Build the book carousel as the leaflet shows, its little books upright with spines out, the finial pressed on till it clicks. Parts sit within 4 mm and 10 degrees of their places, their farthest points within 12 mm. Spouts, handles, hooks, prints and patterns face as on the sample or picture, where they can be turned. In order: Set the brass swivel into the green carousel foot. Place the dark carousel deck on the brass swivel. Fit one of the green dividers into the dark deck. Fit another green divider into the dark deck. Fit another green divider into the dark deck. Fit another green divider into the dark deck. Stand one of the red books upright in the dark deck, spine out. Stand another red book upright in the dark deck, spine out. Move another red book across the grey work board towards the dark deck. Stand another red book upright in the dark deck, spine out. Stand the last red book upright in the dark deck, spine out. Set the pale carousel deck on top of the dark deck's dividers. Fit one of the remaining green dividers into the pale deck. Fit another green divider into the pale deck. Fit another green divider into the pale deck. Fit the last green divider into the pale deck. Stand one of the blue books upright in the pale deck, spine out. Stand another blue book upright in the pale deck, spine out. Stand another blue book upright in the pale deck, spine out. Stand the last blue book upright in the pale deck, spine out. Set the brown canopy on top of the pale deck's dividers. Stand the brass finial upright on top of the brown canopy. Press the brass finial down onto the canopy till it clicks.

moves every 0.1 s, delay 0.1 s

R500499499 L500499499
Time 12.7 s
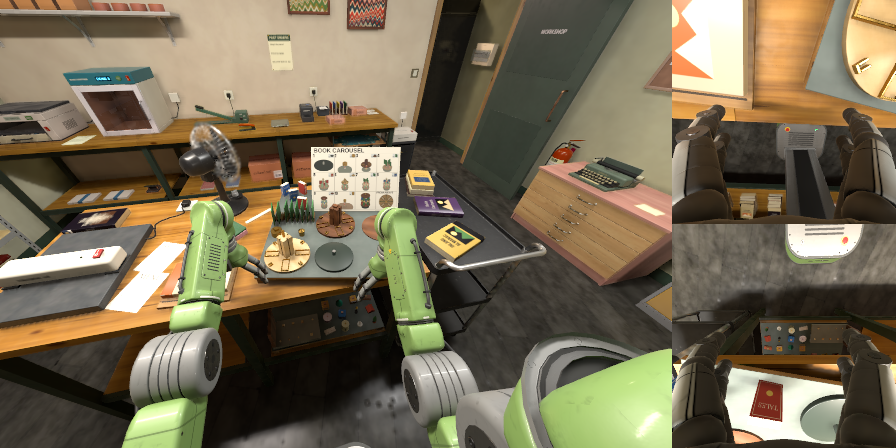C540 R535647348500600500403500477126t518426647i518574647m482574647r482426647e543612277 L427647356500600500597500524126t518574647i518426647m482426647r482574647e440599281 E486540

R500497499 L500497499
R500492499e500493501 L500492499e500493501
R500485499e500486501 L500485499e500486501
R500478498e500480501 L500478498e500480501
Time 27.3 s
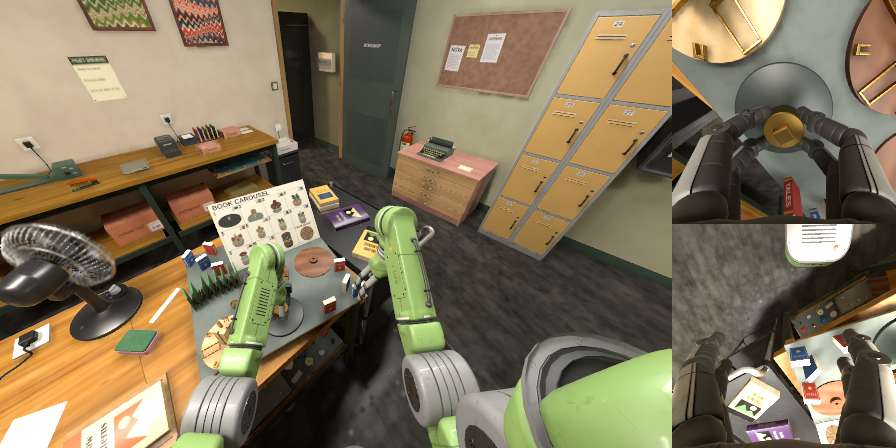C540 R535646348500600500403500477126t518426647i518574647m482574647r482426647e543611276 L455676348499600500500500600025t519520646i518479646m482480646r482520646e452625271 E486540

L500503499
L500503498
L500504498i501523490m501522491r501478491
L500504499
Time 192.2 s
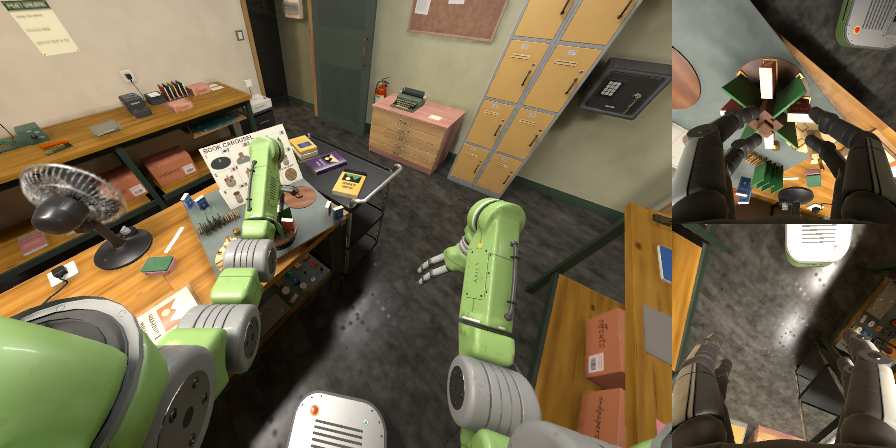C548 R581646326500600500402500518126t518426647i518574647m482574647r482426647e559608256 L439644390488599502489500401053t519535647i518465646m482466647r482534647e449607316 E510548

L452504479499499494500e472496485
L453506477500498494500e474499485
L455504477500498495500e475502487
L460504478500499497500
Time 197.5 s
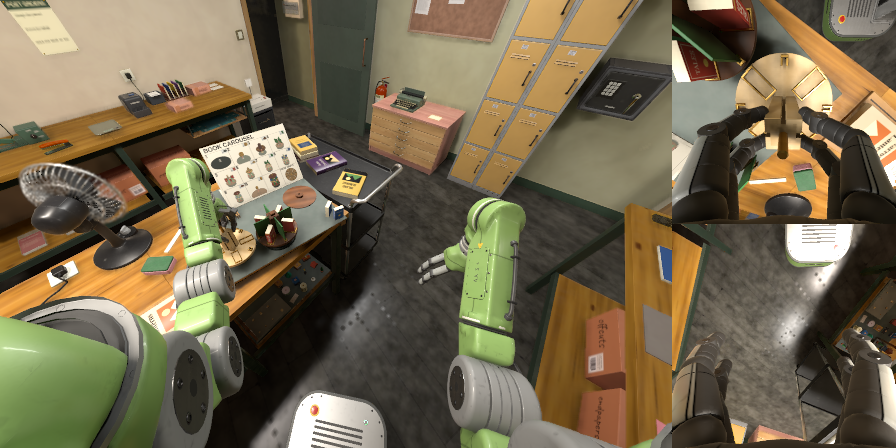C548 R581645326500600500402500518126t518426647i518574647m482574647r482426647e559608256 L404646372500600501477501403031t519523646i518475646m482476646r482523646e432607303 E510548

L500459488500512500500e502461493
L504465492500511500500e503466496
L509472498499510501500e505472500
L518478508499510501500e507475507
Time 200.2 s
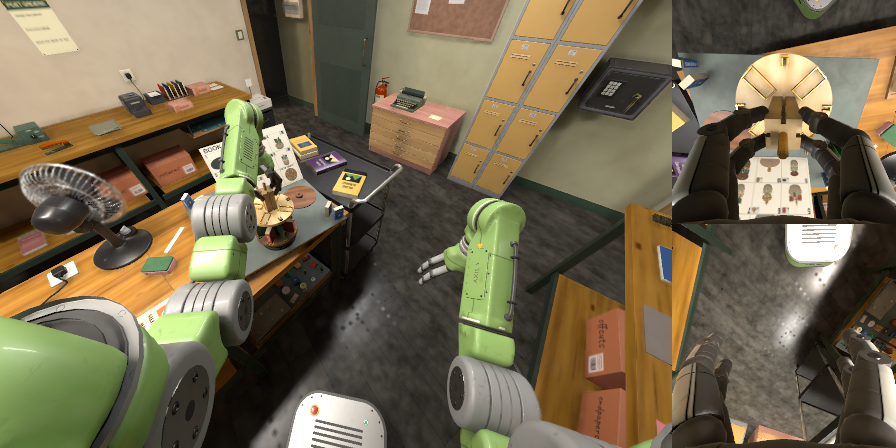C548 R581646325500600500402500518126t518426647i518574647m482574647r482426647e559608255 L441626399499600500421500439031t519523646i518475646m482476646r482523646e448580323 E510548

hold
L500498497
L500499496501501499500
L500500496
L500501497
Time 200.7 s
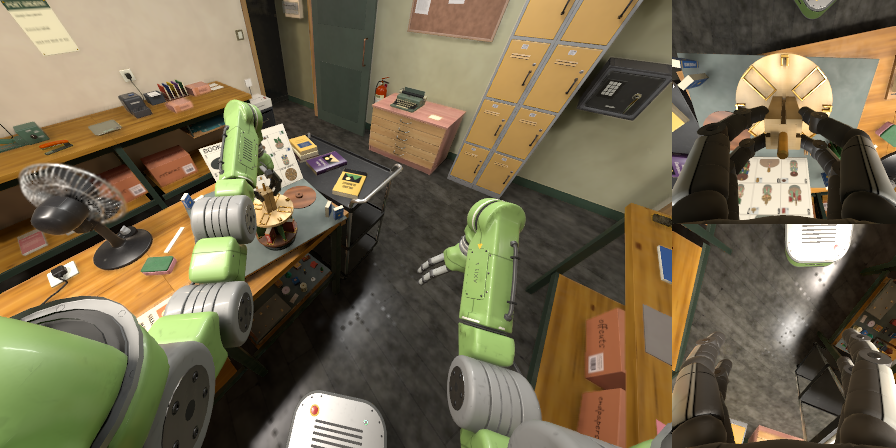C548 R581646325500600500402500518126t518426647i518574647m482574647r482426647e559608255 L441627398500600500420501440031t519523646i518475646m482476646r482523646e447581322 E510548

L500501498
L501501498
L501501498
L501501497
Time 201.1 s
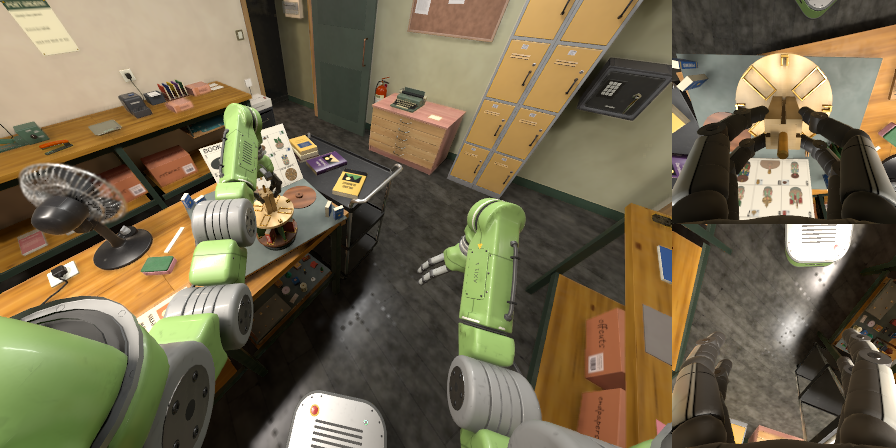C548 R581646325500600500402500518126t518426647i518574647m482574647r482426647e559608255 L441628398500600501420501440031t519523646i518475646m482476646r482523646e447583322 E510548

L501501497
L501501497
L501503497
L501504497
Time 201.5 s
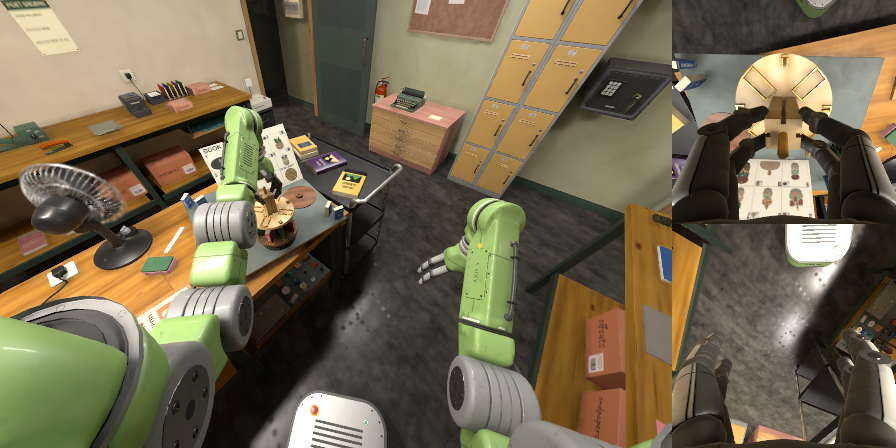C548 R581646326500600500402500518126t518426647i518574647m482574647r482426647e559608256 L441630398500600501420501440031t519523646i518475646m482476646r482523646e447584322 E510548

L501504498
L501505498
L500504498
hold
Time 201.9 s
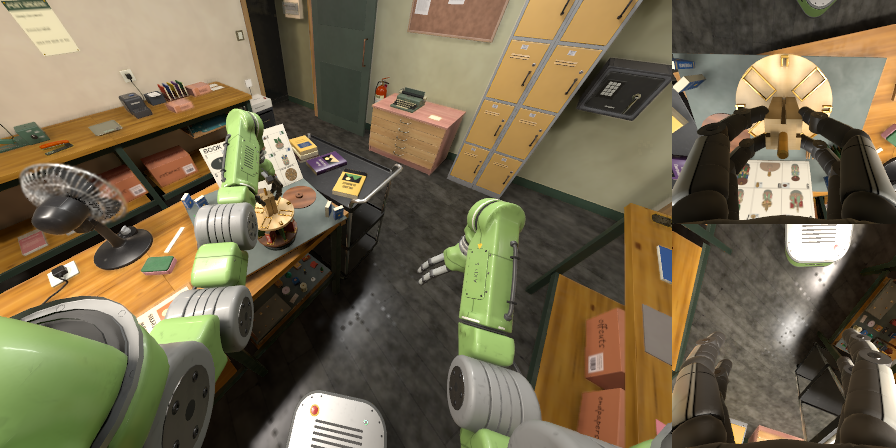C548 R581646326500600500402500518126t518426647i518574647m482574647r482426647e559608256 L441631399500600501420501440031t519523646i518475646m482476646r482523646e447585322 E510548

Lt500470486i500543477
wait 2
L501503498
L501505498
hold
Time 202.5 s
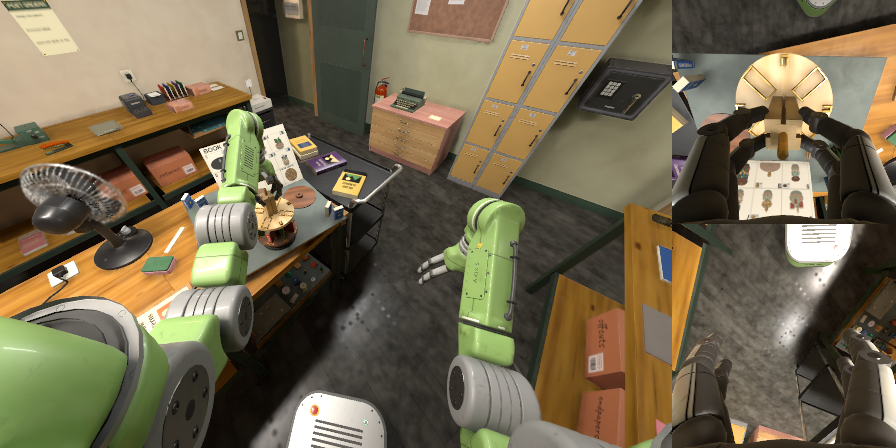C548 R581646326500600500402500518126t518426647i518574647m482574647r482426647e559608256 L441631399500600501420501440031t519523646i518475646m482476646r482523646e447585323 E510548

L500506497
L500507498
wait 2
L500508498
hold
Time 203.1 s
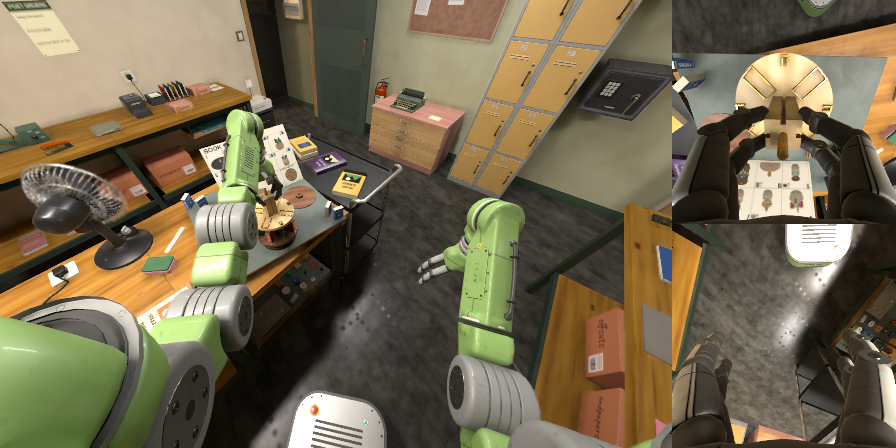C548 R581646326500600500402500518126t518426647i518574647m482574647r482426647e559608257 L440632400500600501420501440031t519523646i518475646m482476646r482523646e447585324 E510548

hold
L501509497
hold
L500509498
L500509498
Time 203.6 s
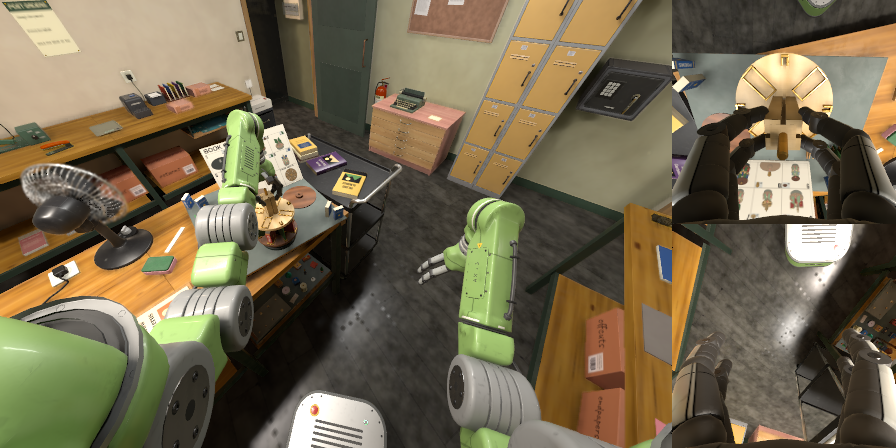C548 R581646326500600500402500518126t518426647i518574647m482574647r482426647e559608257 L440632400500600502420501440031t519523646i518475646m482476646r482523646e447585324 E510548

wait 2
L500508498
L500506498
L500505498
L500503498
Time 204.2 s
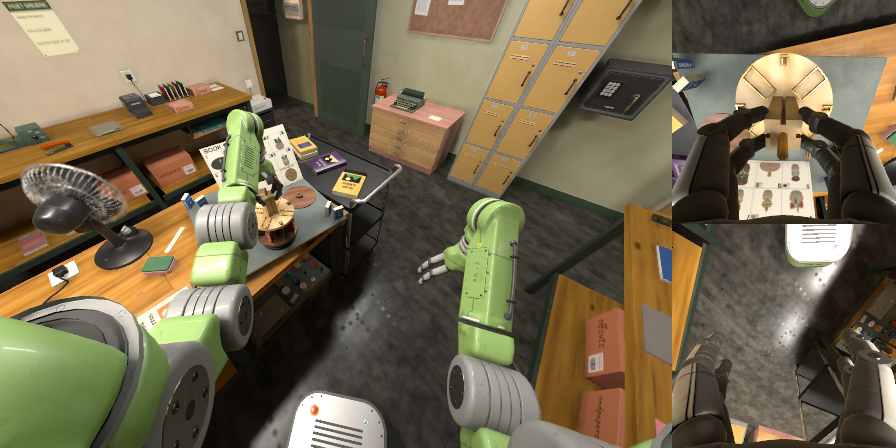C548 R581646326500600500402500518126t518426647i518574647m482574647r482426647e559608257 L440631399500600501420501440031t519523646i518475646m482476646r482523646e447585324 E510548

hold
hold
L501502497
hold
hold
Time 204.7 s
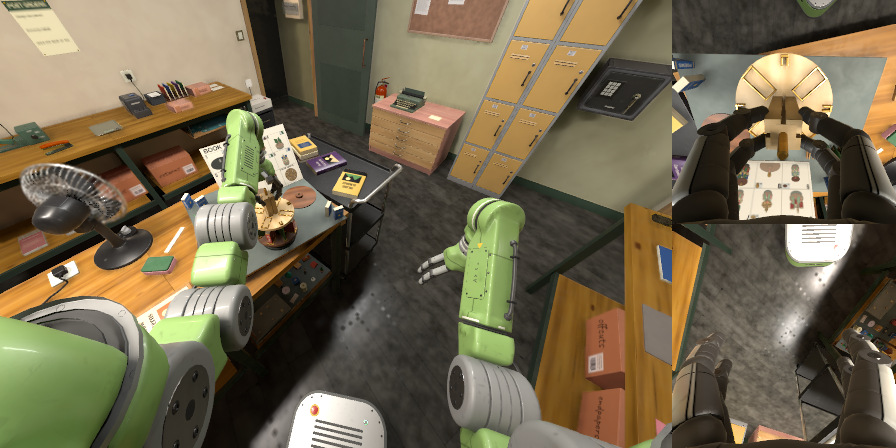C548 R581646326500600500402500518126t518426647i518574647m482574647r482426647e559608256 L441631399500600501420501440031t519523646i518475646m482476646r482523646e447585323 E510548

R500497499 L500497498
hold
hold
hold
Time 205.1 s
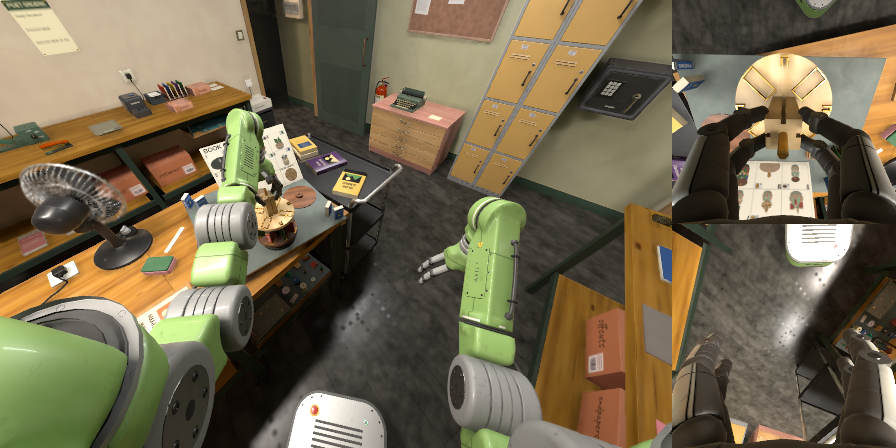C548 R581645326500600500402500518126t518426647i518574647m482574647r482426647e559608256 L441631399500600501420501440031t519523646i518475646m482476646r482523646e447585322 E510548

hold
R501497497 L501496497
hold
R501499498
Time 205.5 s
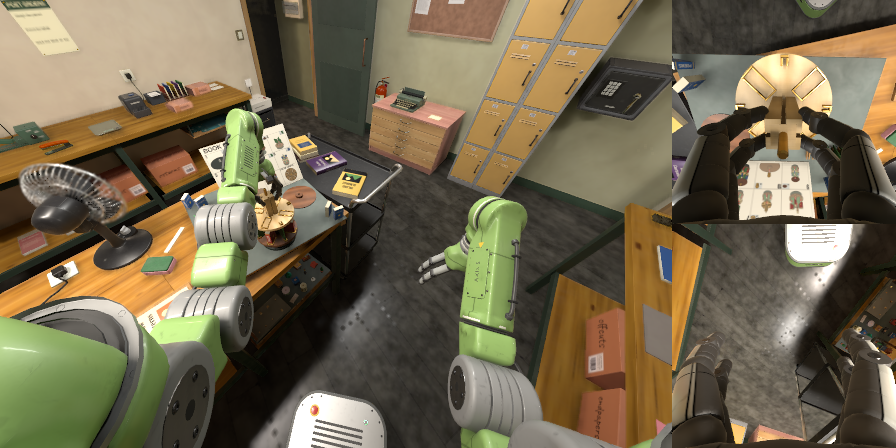C548 R581644325500600500402500518126t518426647i518574647m482574647r482426647e559607256 L441631398500600501420501440031t519523646i518475646m482476646r482523646e447585322 E510548

hold
L501498498t500477491i500534484m500534484r500468485
Lt500492498i500513497m500513497r500488497
Lt500501500i500500501m500500501r500500501
Lt500501500i500499500m500499500r500501500
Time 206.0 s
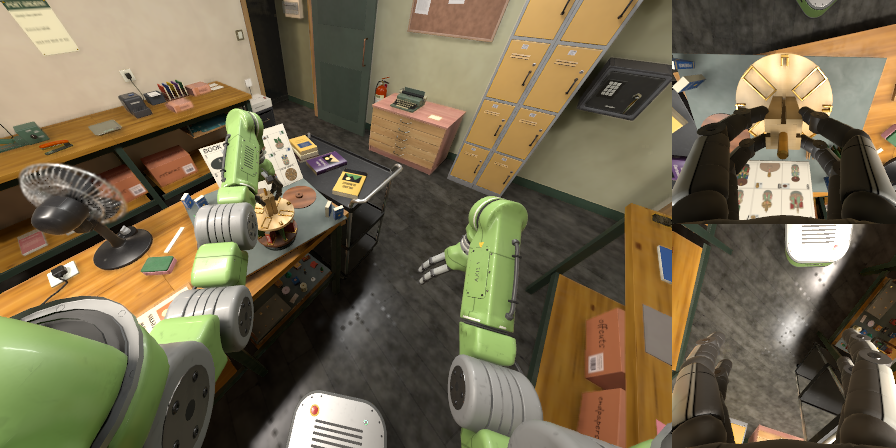C548 R581644325500600500402500518126t518426647i518574647m482574647r482426647e559607256 L441631399500600501420501440032t519523646i518475646m482476646r482524646e447585322 E510548

Lt500501499i500499499m500499499r500501499
Lt500501499i500498499m500498499r500501499
Lt500505500i500495500m500495500r500505500
Lt500507500i500494500m500494500r500506500
Lt500505500i500496500m500496500
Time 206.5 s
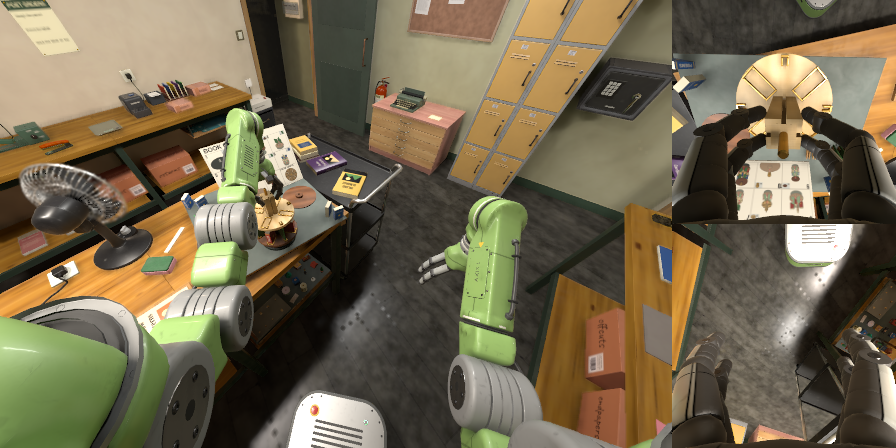C548 R581644326500600500402500518126t518426647i518574647m482574647r482426647e559607256 L441631399500600501420501440042t519528646i518471646m482471646r482528646e447585322 E510548

Lt500502500m500498500
L500499498
L500494498
L500489498
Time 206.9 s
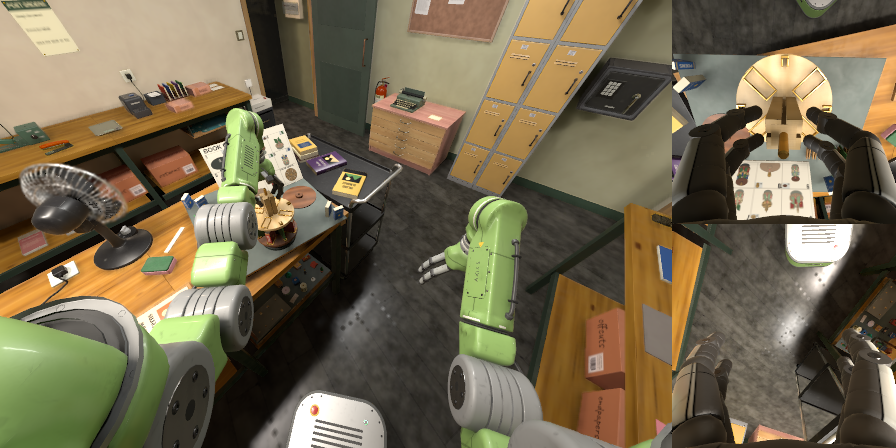C548 R581644326500600500402500518126t518426647i518574647m482574647r482426647e559607256 L441631399500600501420501440048t519532646i518468646m482468646r482532646e447584323 E510548

L501482498
L501478498
L501476498
L501478498
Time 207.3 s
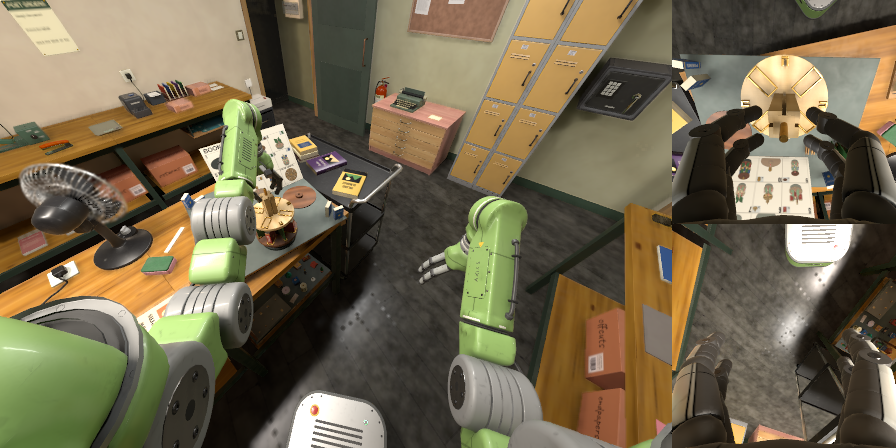C548 R581644326500600500402500518126t518426647i518574647m482574647r482426647e559607256 L441623399500600501420501440048t519532646i518468646m482468646r482532646e447578323 E510548

L498483497
L494489495500500499500
L484494491502499498500
L474497486503498497500
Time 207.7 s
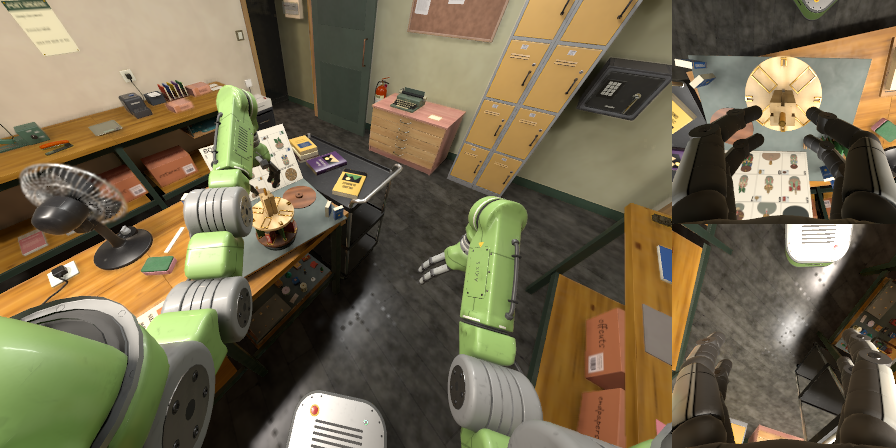C548 R581644326500600500402500518126t518426647i518574647m482574647r482426647e559607256 L439617398501600501420502440048t519532646i518468646m482468646r482532646e445576322 E510548

L465502483504497496500
L459508482504497494500
L459518481505497494500
L462525482505496494500
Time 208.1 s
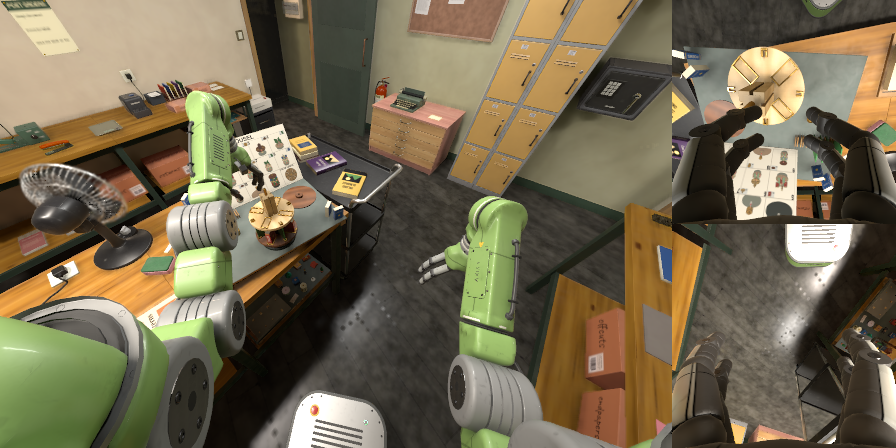C548 R581644326500600500402500518126t518426647i518574647m482574647r482426647e559607256 L424619392508599508423511437048t519532646i518468646m482468646r482532646e436584315 E510548

L471529485504497495500
L479529488502498496500
L489524492501498498500e494516492
R501500499 L496517495501499499500
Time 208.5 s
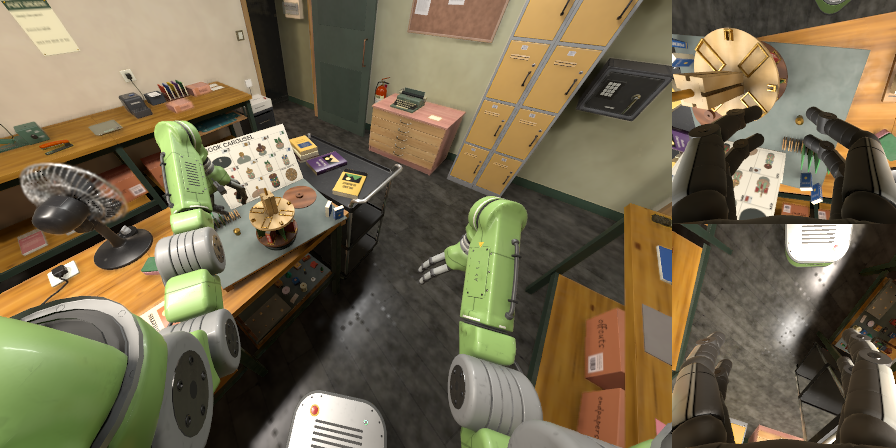C548 R581644326500600500402500518126t518426647i518574647m482574647r482426647e559608256 L413632386515598513427520434048t519532646i518468646m482468646r482532646e431594309 E510548

L500508497
hold
hold
hold
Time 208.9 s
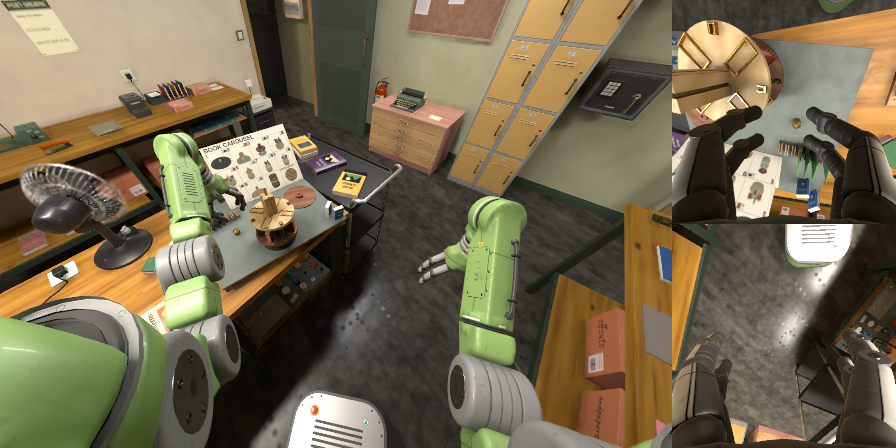C548 R581644326500600500402500518126t518426647i518574647m482574647r482426647e559608256 L412635386515598514427520434048t519532646i518468646m482468646r482532646e430596309 E510548

L501499499
B500503500
B502511500
B504523500
B506534500
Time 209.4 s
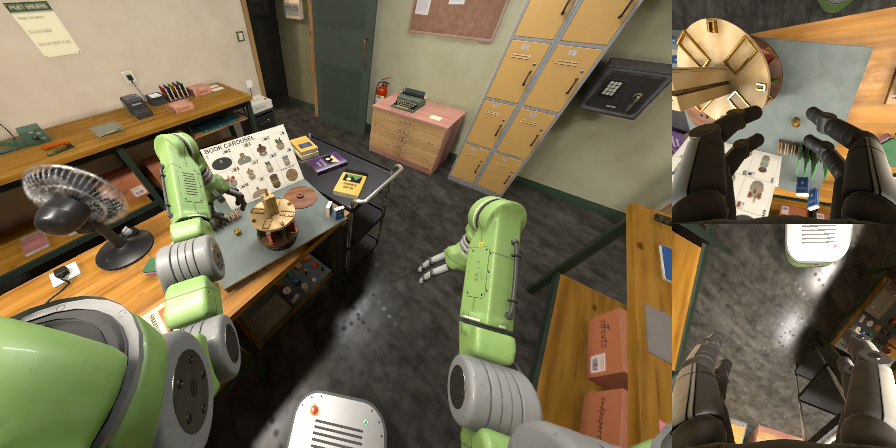C548 R580645326499600500402499518126t518426647i518574647m482574647r482426647e556608257 L411634386514598514427520434048t519532646i518468646m482468646r482532646e428596310 E510548

B507544500
B508550500
B509554500
B509554501
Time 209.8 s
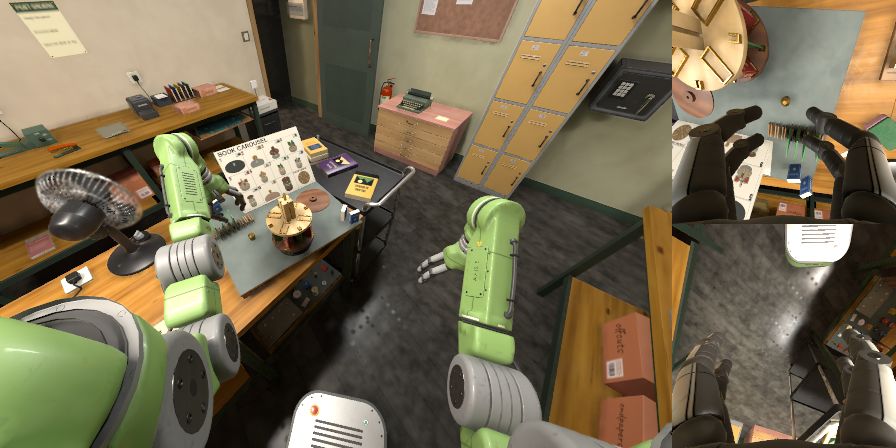C548 R580644326500600500402500518126t518426647i518574647m482574647r482426647e561608255 L411635386515598514428520434048t519532646i518468646m482468646r482532646e432596308 E510548

B508552501
B507546500
B506538500
B505528500
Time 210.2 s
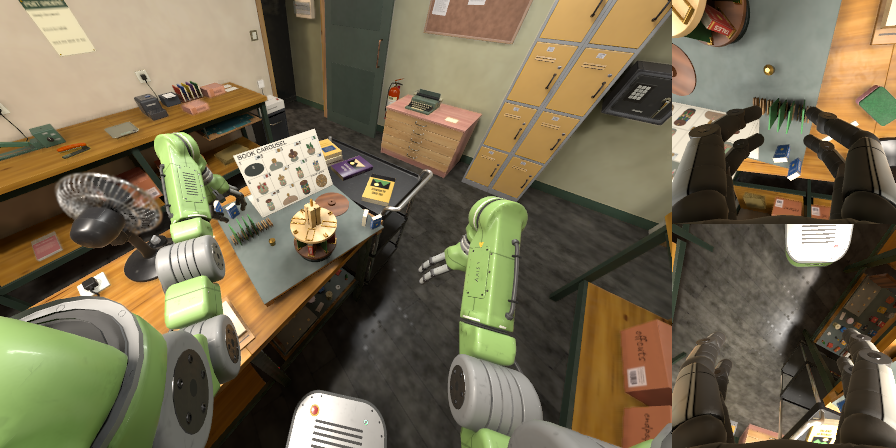C548 R582644325500600500402500518126t518426647i518574647m482574647r482426647e561608256 L413635386515598514428521434048t519532646i518468646m482468646r482532646e432596308 E510548

B503516500
hold
hold
hold
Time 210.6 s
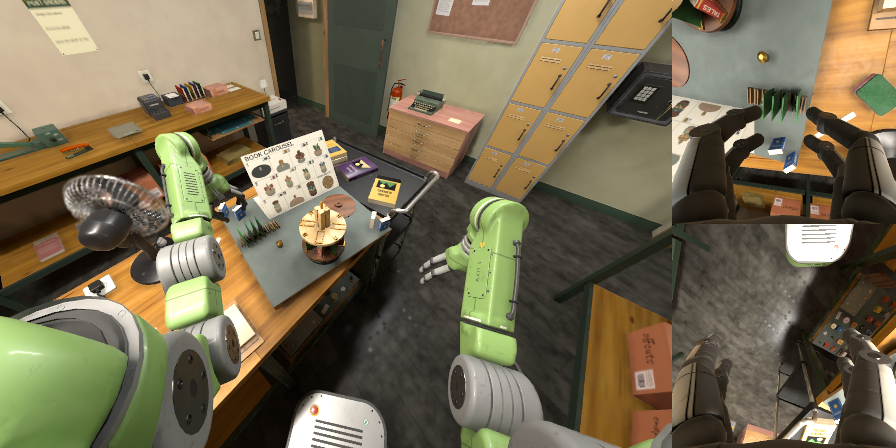C548 R582644325500600500402500518126t518426647i518574647m482574647r482426647e561608256 L413635386515598514427520434048t519532646i518468646m482468646r482532646e432596308 E510548

hold
hold
hold
hold
